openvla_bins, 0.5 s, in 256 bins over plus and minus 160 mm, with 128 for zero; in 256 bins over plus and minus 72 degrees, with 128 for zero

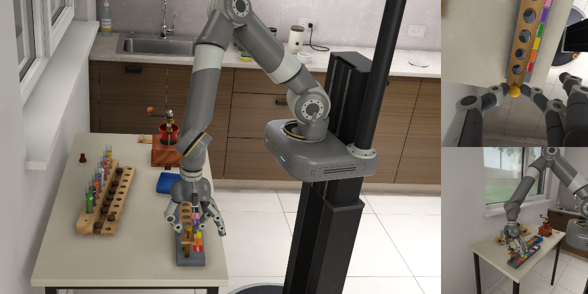R -93 233 1575, -8 87 48, 97 -5 25, 18, tips 0 -22 176, 30 95 176, 0 20 178, -30 94 176. Base. Camera 1059, 9 -89 -45

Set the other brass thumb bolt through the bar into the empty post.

127 137 132 128 128 128 6 128 128 128 128 128 128 128 128 128 128 128 128 128 128 128
